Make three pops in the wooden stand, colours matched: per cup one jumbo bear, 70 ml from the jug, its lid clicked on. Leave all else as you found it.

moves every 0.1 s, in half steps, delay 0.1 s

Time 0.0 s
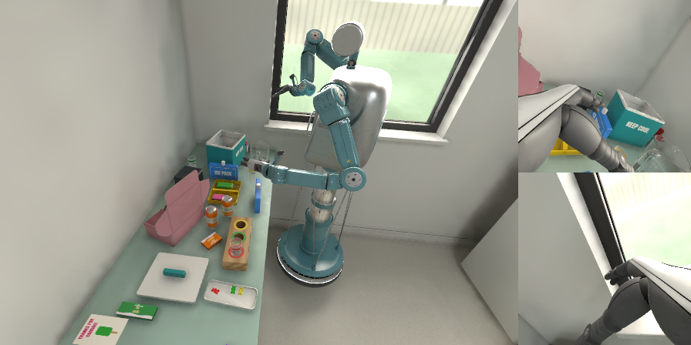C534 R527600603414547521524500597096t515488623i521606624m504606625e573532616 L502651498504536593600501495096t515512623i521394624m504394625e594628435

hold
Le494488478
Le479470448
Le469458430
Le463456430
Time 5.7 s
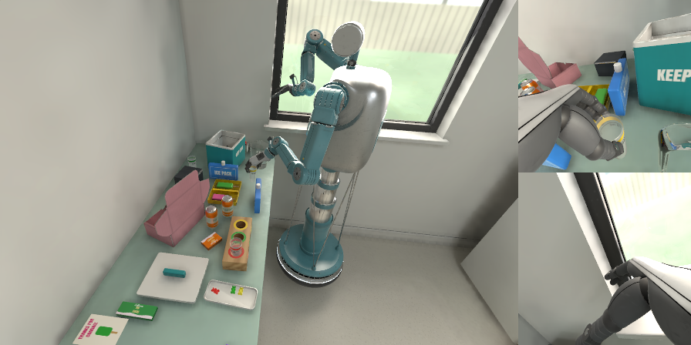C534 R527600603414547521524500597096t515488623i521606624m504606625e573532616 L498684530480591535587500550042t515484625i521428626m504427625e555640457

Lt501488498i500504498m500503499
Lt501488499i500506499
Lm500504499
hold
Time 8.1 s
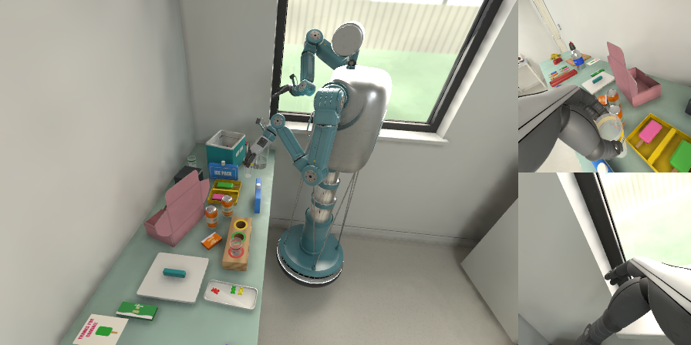C534 R527600603414547521524500597096t515488623i521606624m504606625e573532616 L493646485462591515535500594040t515482624i521427625m504428625e566642462

L491500414498462500500e508502516
L491500414498460500500e500502516
L491500416498460500500e494502516
L491500416498462500500e486502516
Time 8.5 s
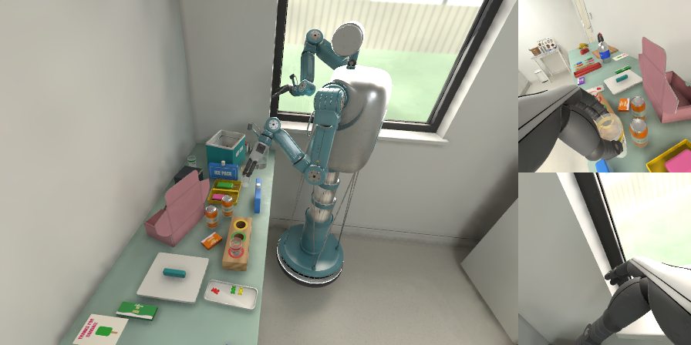C534 R527600603414547521524500597096t515488623i521606624m504606625e573532616 L491646464460591502504500600040t515482624i521427625m504428625e567643466

L491500416498462500500e480502514
L491502414500460500500e474500510
L489508414500460500500e470498506
L489526416498462500500
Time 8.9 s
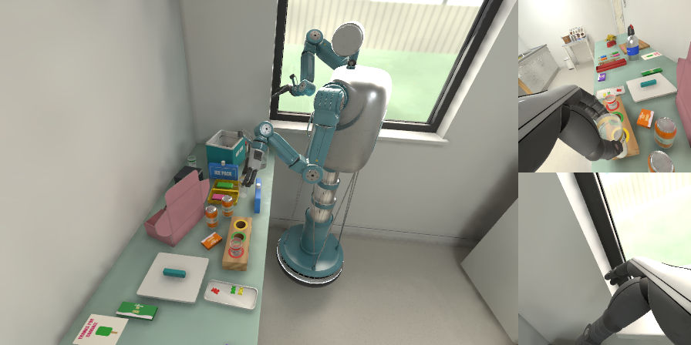C534 R527600603414547521524500597096t515488623i521606624m504606625e573532616 L489646448460592493480499598040t515482624i521427625m504428625e564643468

L491548424498466500500
L493566442498474500500
L498576462498482500500
L500570482
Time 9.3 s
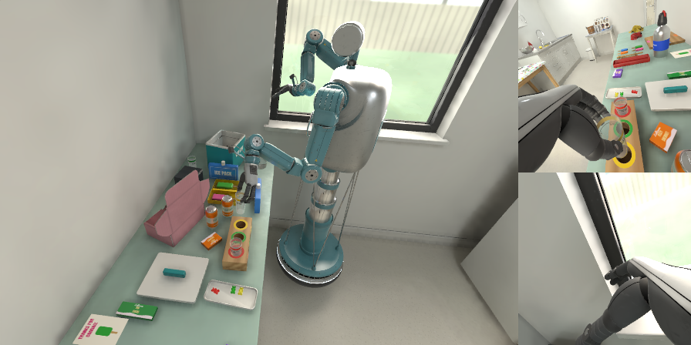C534 R527600602414547521524500597096t515488623i521606624m504606625e573532616 L487657433464592483459500591040t515482624i521427625m504428625e561643468

L500554496500498502500
L500530502
hold
hold
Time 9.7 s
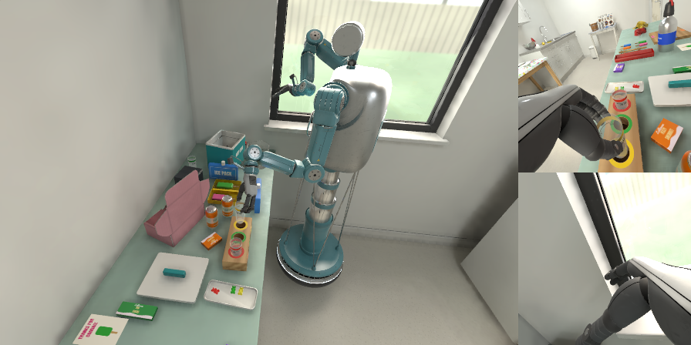C534 R527600603414547521524500597096t515488623i521606624m504606625e573532616 L487666432463591482457500590040t515482624i521427625m504428625e564643470

L500502500
L500516494504500496500
L502530488508500494500
L500538488506500494500
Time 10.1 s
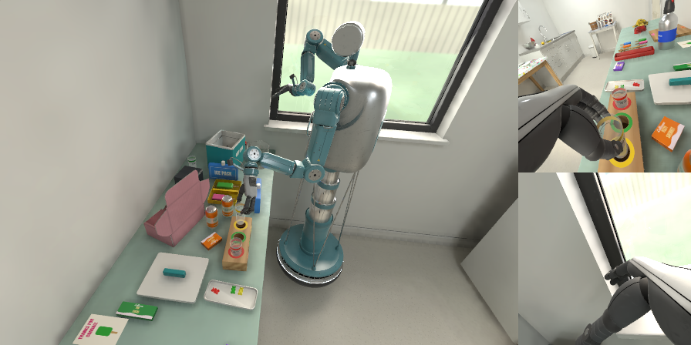C534 R527600603414547521524500597096t515488623i521606624m504606625e573532616 L488669431465593485457498590040t515482624i521427625m504428625e564643469

L500538494
L500538500
L500538502
L500536500
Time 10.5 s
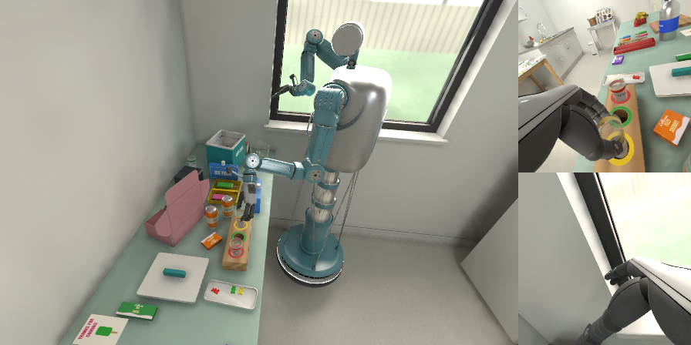C534 R527600603414547521524500597096t515488623i521606624m504606625e573532616 L488677430467593486457498590040t515482624i521427625m504428625e564643469

L502532500
L502520500
hold
hold
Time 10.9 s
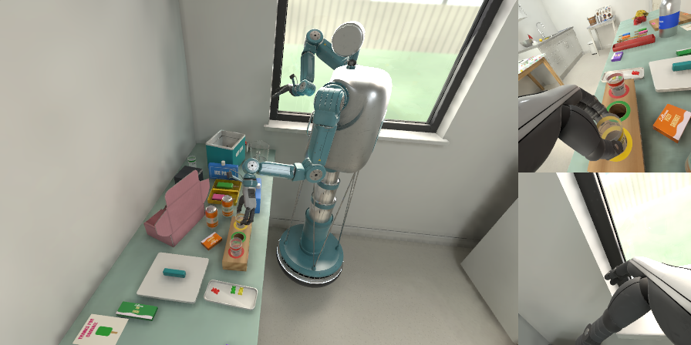C534 R527600603414547521524500597096t515488623i521606624m504606625e573532616 L488681430466593486457498590040t515482624i521427625m504428625e565643470

hold
L500500500500500500500
Lt499489498
hold
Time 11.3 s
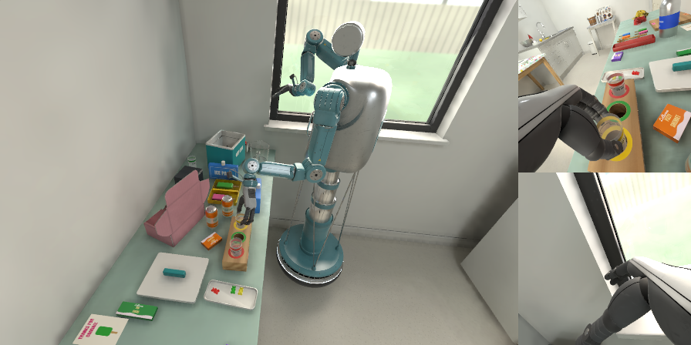C534 R527600603414547521524500597096t515488623i521606624m504606625e573532616 L488681430466593486457498590040t515482624i521427625m504428625e565643470

hold
L500500500
hold
hold
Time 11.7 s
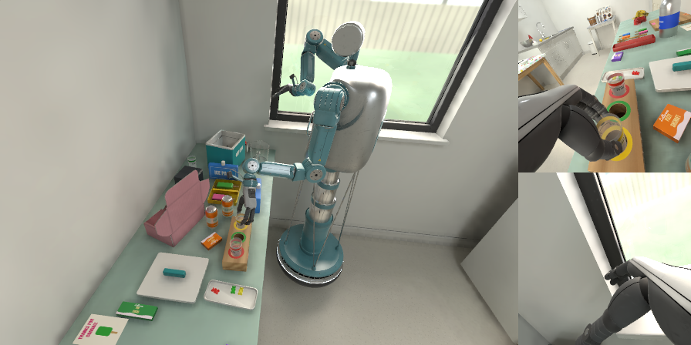C534 R527600603414547521524500597096t515488623i521606624m504606625e573532616 L488681430466593486457498590040t514482624i521427625m504428625e565643470

hold
Lt501490499
Lt500495500i500503500m500502500
Lt500501500i500499500m500499500
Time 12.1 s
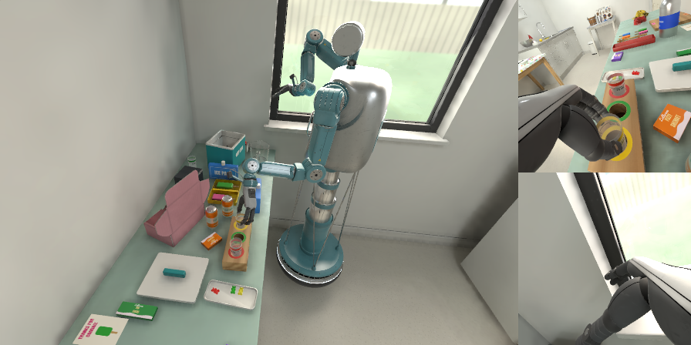C534 R527600603414547521524500597096t515488623i521606624m504606625e573532616 L488681430466593486457498590040t514483624i521427625m504428625e565643470

hold
Lt500501500i500498500m500498500
Lt500502500i500498500m500498500
Lt500503500i500496500m500496500
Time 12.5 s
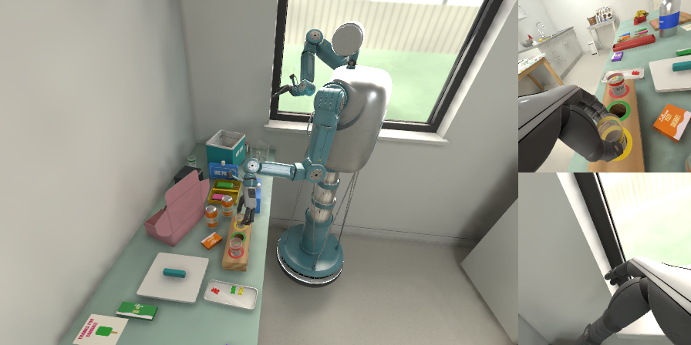C534 R527600603414547521524500597096t515488623i521606624m504606625e573532616 L488681430466593486457498590044t514484624i521426625m504426625e565643470

Lt500508500i500490500m500490500
Lt501508500i500489500m500489500
Lt501506500
hold
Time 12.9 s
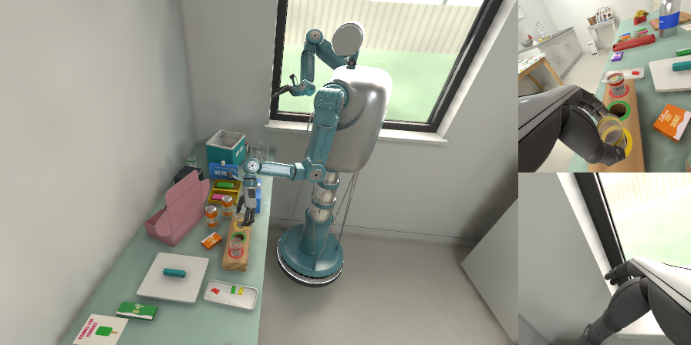C534 R527600603414547521524500597096t515488623i521606624m504606625e573532616 L488681430466593486457498590063t515492624i521414625m504415625e565643470

hold
hold
hold
hold
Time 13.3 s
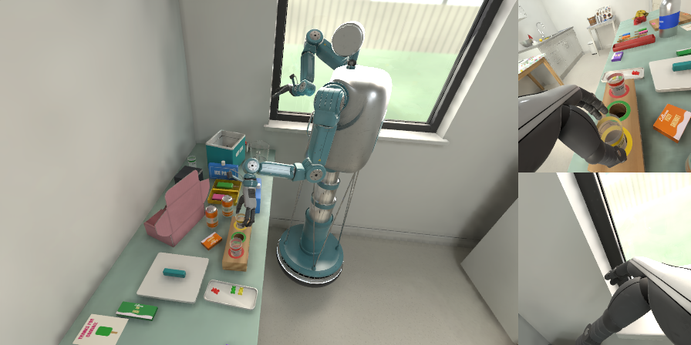C534 R527600603414547521524500597096t515488623i521606624m504606625e573532616 L488681430466593486457498590065t515493624i521414625m504414625e565643470

L506486502
L514462506502500500500
L518436508
L516414506
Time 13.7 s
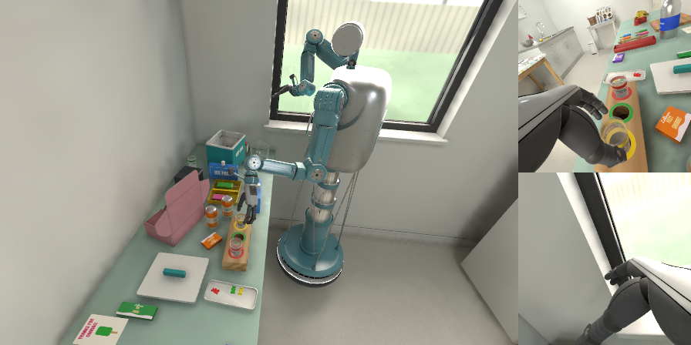C534 R527600603414547521524500597096t515488623i521606624m504606625e573532616 L490676431466593486457497590065t515493624i521414625m504414625e566643470

L510414504
L504430502
L500456500
hold
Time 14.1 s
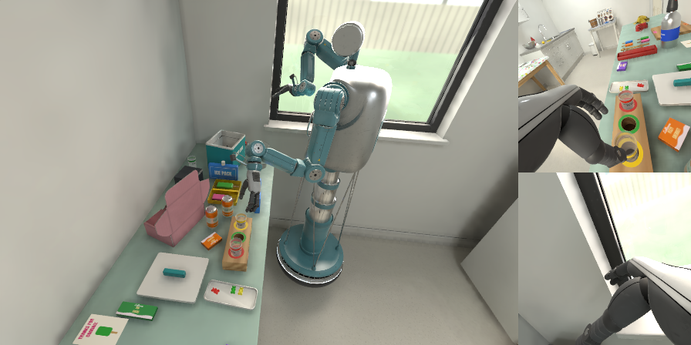C534 R527600603414547522524500597096t515488623i521606624m504606625e573532616 L491660432466593487457497590065t515493624i521414625m504414625e564643470

L500496500
hold
hold
B500501501
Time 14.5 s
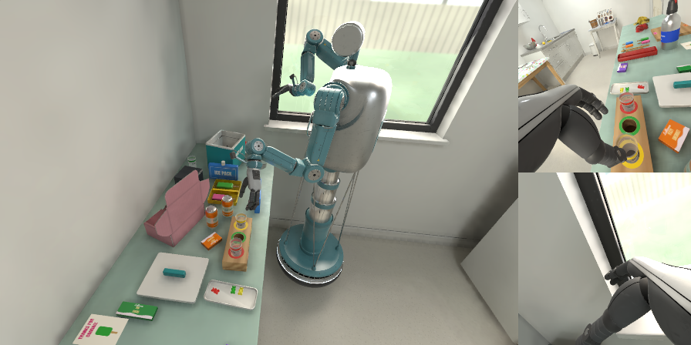C534 R527600603414547521524500597096t515488623i521606624m504606625e573532616 L492659432466593486457498590065t515493624i521414625m504414625e563643470

B502504507
B505510518
B507518531
B510525543
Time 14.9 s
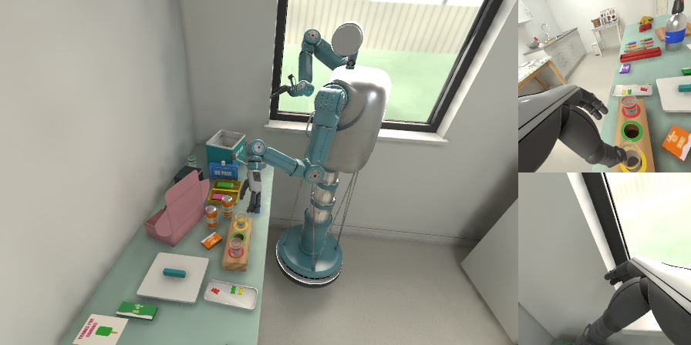C534 R522600598413546518521500598096t515488623i521606624m504606625e569532614 L493659426467593485454498589065t515493624i521414625m504414625e563643468

B512531554
B514536562
B515540568
B515542573
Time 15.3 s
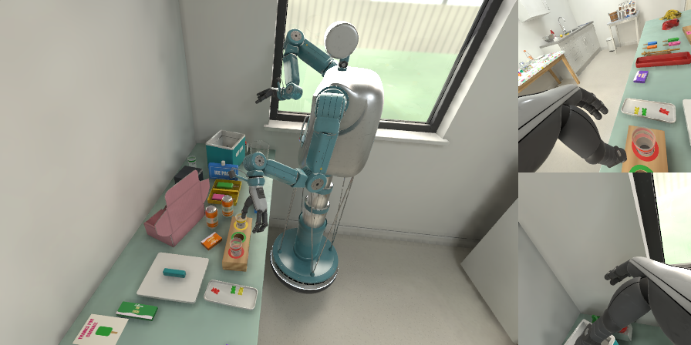C534 R498600573412547503504500600096t515488623i521606624m504606625e545532598 L499659399470593480439497579065t515493624i521414625m504414625e561643453

B515543576
B516544576
B516543573
B515540570
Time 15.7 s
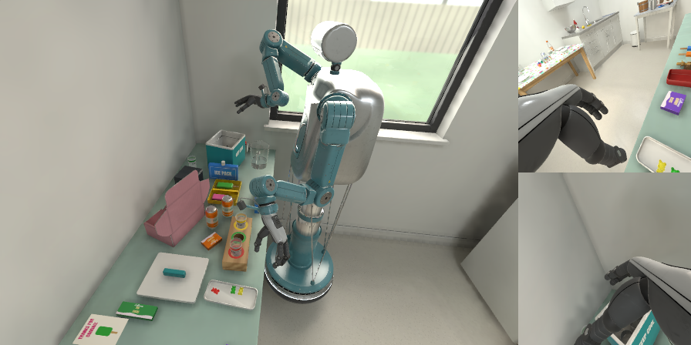C534 R472600528414547481478500598096t515488623i521606624m504606625e507532561 L517659360476593473421497561065t515493624i521414625m504414625e564643426

B513537564
B512532556
B510527546
B508520536
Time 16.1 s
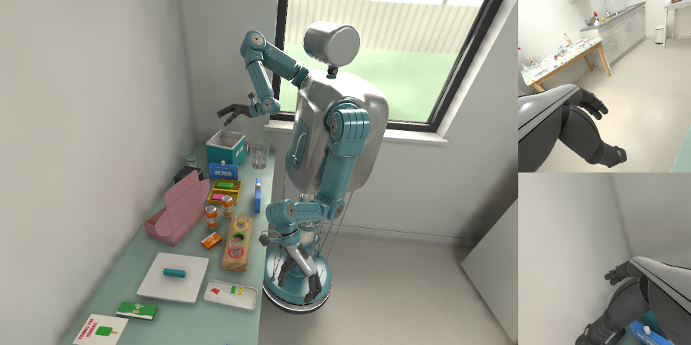C534 R462600497418547467463500593096t515488623i521606624m504606625e493532538 L533659338480593470412497548065t515493624i521414625m504414625e569643413

B506513524
B503506512
hold
hold
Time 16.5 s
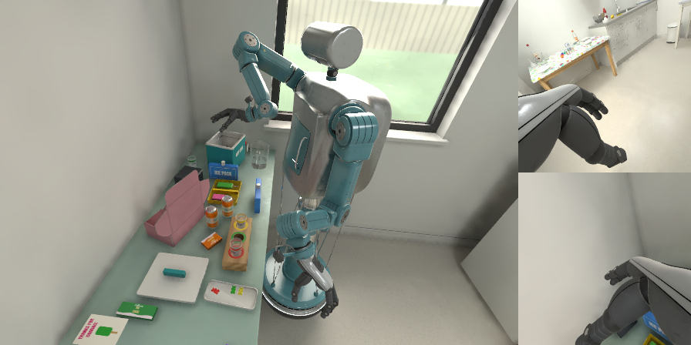C534 R460600485420547462457500590096t515488623i521606624m504606625e487532525 L540659331482593468409497542065t515493624i521413625m504414625e572643406

hold
hold
hold
hold
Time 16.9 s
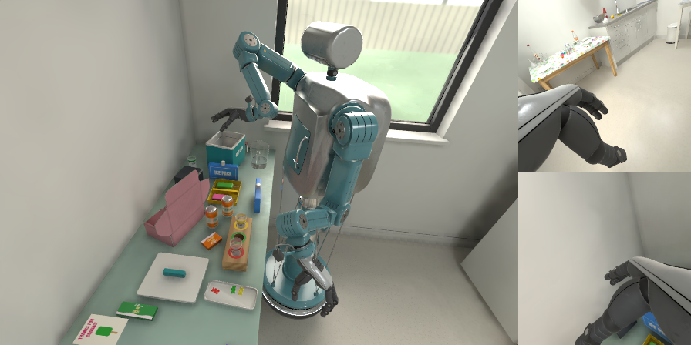C534 R460600486420547462457500590096t515488623i521606624m504606625e487532525 L540659331482593468410498543065t515493624i521413625m504414625e572643406

hold
R484500522502500494500t500504501i500497501m500496500
R467498546506502488500t500509501i500491501m500491500
R451496571508504482500t500511501i500489501m500488500
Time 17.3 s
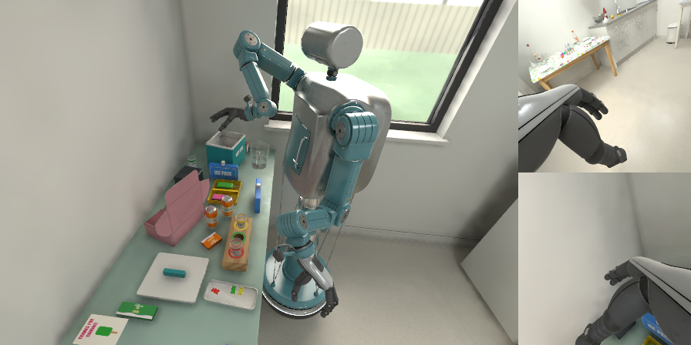C534 R458600489421549463458500591096t515490624i521604625m504604625e487531528 L540659331482593468410497542065t515493624i521413625m504414625e572643406

R441496583510504478500t500513500i500488500m500488500
R437496589510502476500t500511500i500490500m500488500e530504632
R435496589510502476500i500496500m500497500e528534638
R435498591510504476500t500503500m500499500e528556628
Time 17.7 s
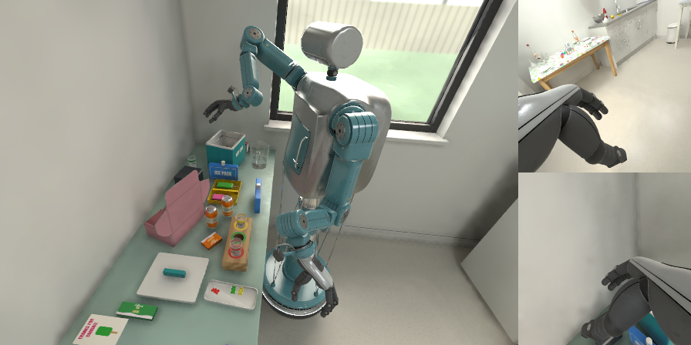C534 R446600506429563468459501591069t515505624i521589626m504589625e492529551 L540659331482593468410497542065t515493624i521413625m504414625e572643406

R435498591510504476500t500504500i500499500m500499500e529562608
R435498589510504476500t500513500i500492500m500494500e529562590
R435496589512502478500t499500500i500499500m500498500e525556566
R435498589512502478500t500497500i500499500m500499500e518534540
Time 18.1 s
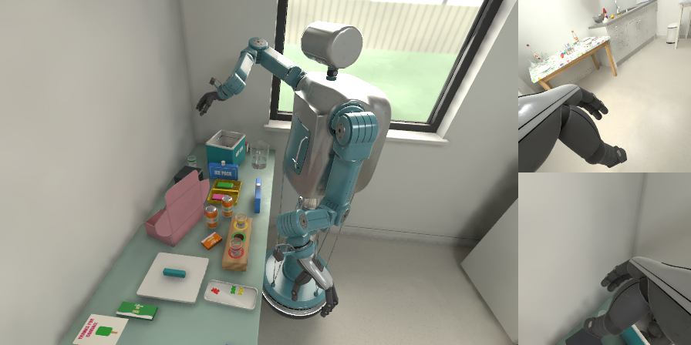C534 R433600525441577475462502593057t515513624i521585626m504586625e498541574 L540659331482593468410497542065t515493624i521413625m504414625e572643406

R435502589512504478500i500502500
R439518581510504478500
R447542571508502482500e492532504
R465574548506502488500e484542498
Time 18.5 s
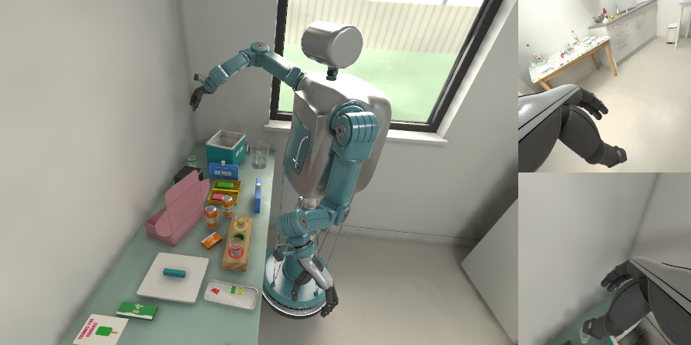C534 R420602543454587482465501594064t515508624i521586626m504587625e500546579 L540659331482593468410497542065t515493624i521413625m504414625e572643406

R480598528504500494500e480544492
R490606512504500498500
R494608508502500498500
R494610508
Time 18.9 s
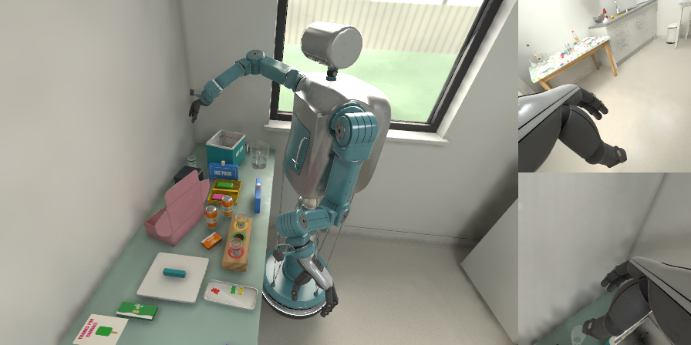C534 R416625549459590485465500594064t515507624i521586626m504587625e496557578 L540659331482593468410498542065t515493624i521413625m504414625e572643406

R492610510500500498500e482558484
R494610510502500498500e482566482
R494608510502502498500e482562476
R494608508e482558470
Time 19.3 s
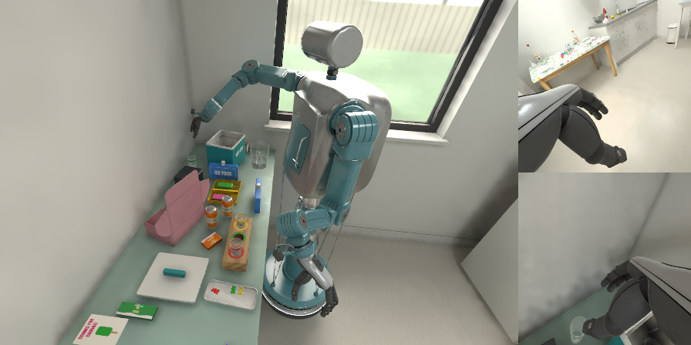C534 R415649551460591486466500594064t515507624i521586626m504587625e491570573 L540659331483593468410498542065t515493624i521413625m504414625e572643406

R492600508500500498500e484552466
R496586508
R496562506502500498500
R498532504
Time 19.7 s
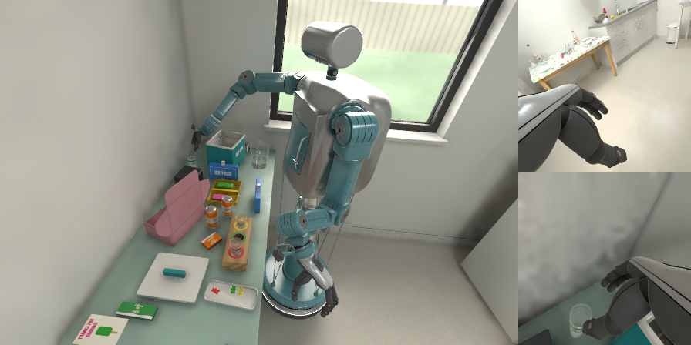C534 R413666553462591486466500594064t515507624i521586626m504587625e489579567 L540659331482593468409498542065t515493624i521413625m504414625e572643406

R500510500500500500500
hold
hold
hold
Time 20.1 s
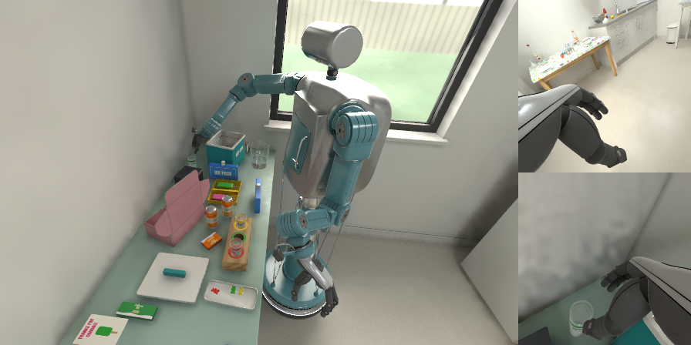C534 R413668553462591486466500594064t515507624i521586626m504587625e489580567 L540659331482593468410498542065t515493624i521413625m504414625e572643406

R496518496
R492538492
R488550488
R484548488
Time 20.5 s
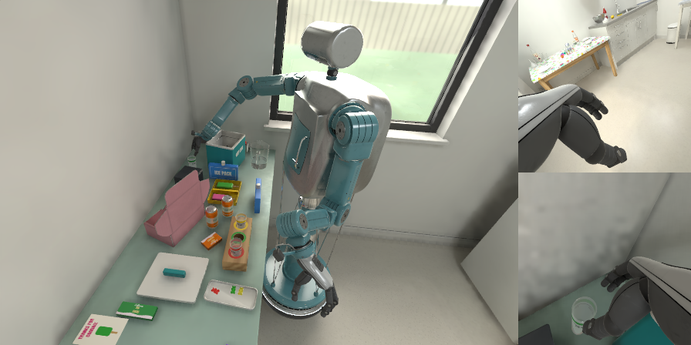C534 R412673552462591486466500594064t515507624i521586626m504587625e488583564 L540659331482593468410498542065t515493624i521413625m504414625e572643406

R484544492
R486538494
R486534494
R488530494
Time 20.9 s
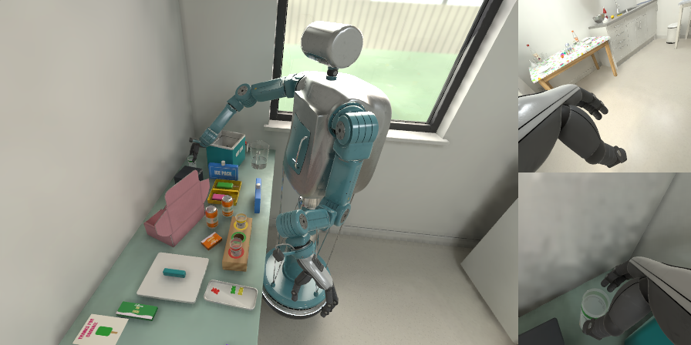C534 R409682550462591486466500594064t515507624i521586626m504587625e487591557 L540659331482593468410498542065t515493624i521413625m504414625e572643406

R494518498
hold
hold
hold
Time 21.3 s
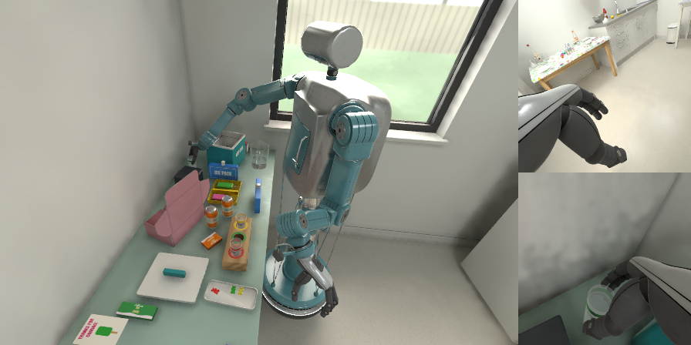C534 R408685550462591486466500594064t515507624i521586626m504587625e487595552 L540659331482593468410498542065t515493624i521413625m504414625e572643406

Rt500505500i500496500m500495500
hold
Rt500505500i500496500m500495500
Rt500504500i500495500m500495500
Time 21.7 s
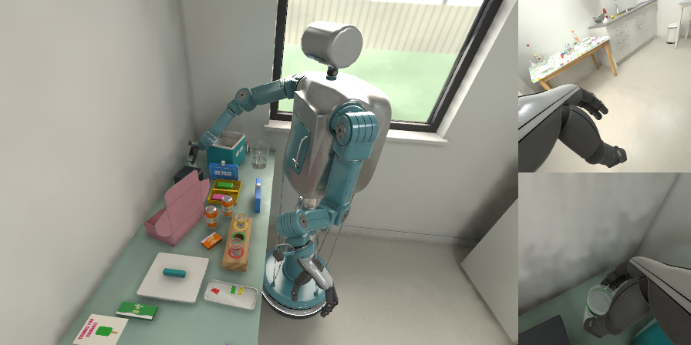C534 R408685550462591486466500594056t515511624i521583626m504582625e487595552 L540659331482593468410498542065t515493624i521413625m504414625e572643406

Rt500504500m500495500
Rt500504500i500495500m500495500
Rt500504500i500495500m500495500
Rt500504500i500494500m500495500
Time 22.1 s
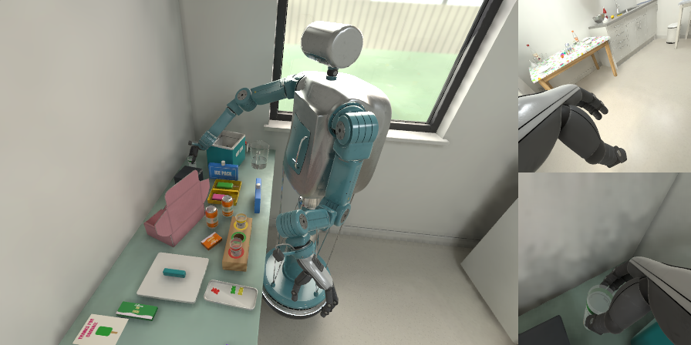C534 R408685550462591486466500594047t515516624i521578626m504577625e487595552 L540659331482593468410498542065t515493624i521413625m504414625e572643406

Rt500504500i500494500m500495500
Rt500499500i500494500m500495500
Rt500503499i500498499m500499499
Rt500508499i500497499
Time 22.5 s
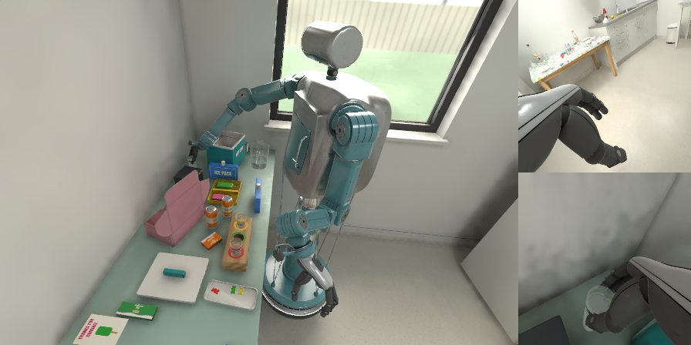C534 R408685550462591486466500594041t515516625i521572626m504572626e487595552 L540659331482593468410498542065t515493624i521413625m504414625e572643406

Rt501514498i500496499m500499499
Rt501512499i500494499
Ri500493499m500496500
Ri499492498m500495499
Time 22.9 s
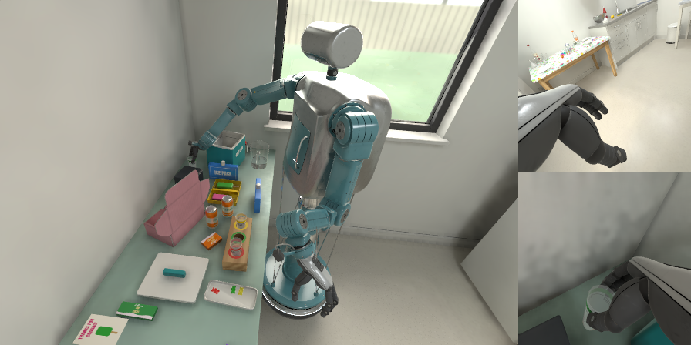C534 R408685550462591486466500594040t515519624i521573625m504574625e487595552 L540659331482593468410498542065t515493624i521413625m504414625e572643406

hold
hold
R498474498
R500444498
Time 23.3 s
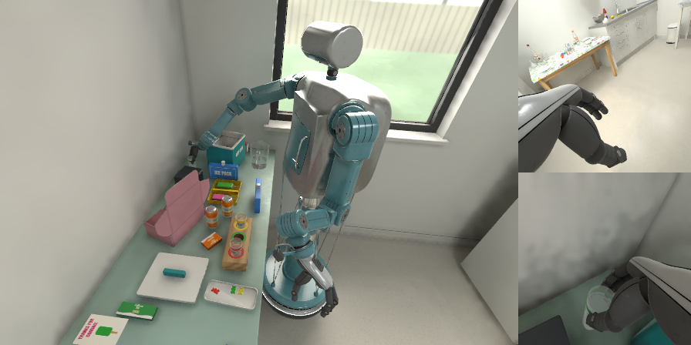C534 R408684550462591486466500594039t515518625i521572625m504573625e487595552 L540659331482593468410498542065t515493624i521413625m504414625e572643406

R512422494500496500500
R530414488500490500500
R548414475500484500500
R560420465500480500500e523432564
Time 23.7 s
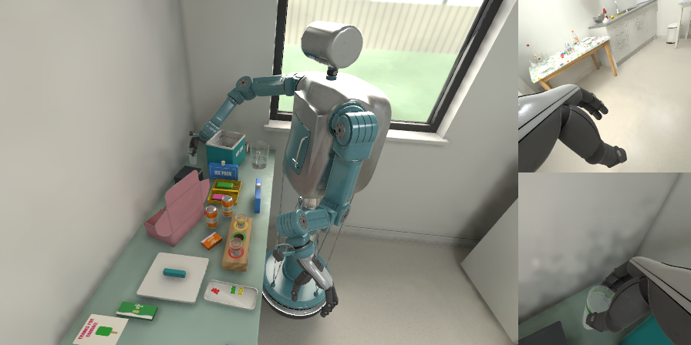C534 R412668548462591484462500592039t516518625i521572625m504572625e487583562 L540659331482593468410498542065t515493624i521413625m504414625e572643406

R567430451500478498500e521444548
R569438443500478498500e520456538
R571448435500478498500e514468524
R571458429500478498500e508476514
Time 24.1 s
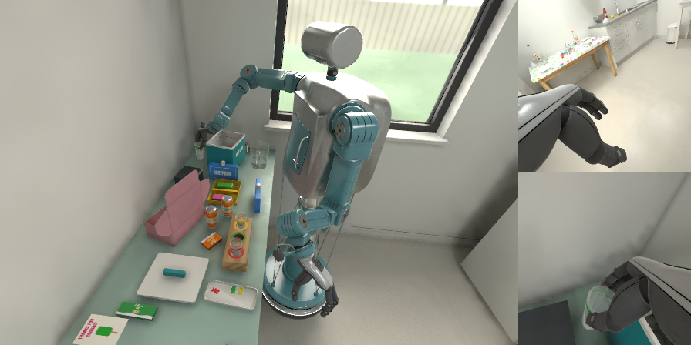C534 R425654537465591479448500585039t516518625i521572625m504572625e491571573 L540659331482593468410498542065t515493624i521413625m504414625e572643406

R569464423500478500500t500511498i500494499m500497499e500480502
R567468419498478500500
R567474415500478498500
R565480413500478498500
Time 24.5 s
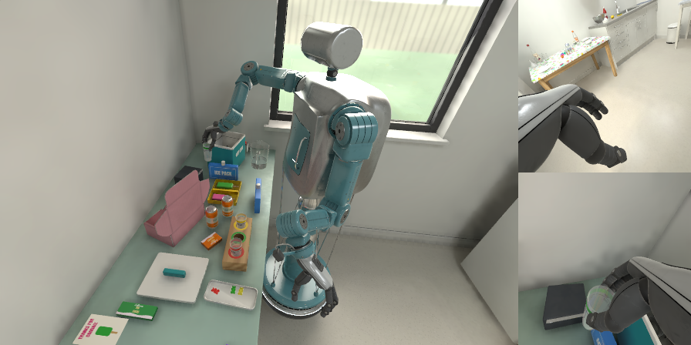C534 R440646521469591473435500576039t515518624i521572625m504573625e492567574 L540659331482593468410498542065t515493624i521413625m504414625e572643406

R561484411500478500500
R559486409500478500500
R557488407500478498500
R555490405498478498500e469498432
